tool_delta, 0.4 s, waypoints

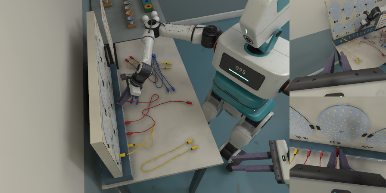R -204 950 662, -56 82 -10, -18 0 98, 12. L 266 780 251, -85 50 14, 17 0 99, 24. Base. Camera 1087, -6 81 59, 100 8 0

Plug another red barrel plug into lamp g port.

R514500509501500499488 L500500500 B500500500
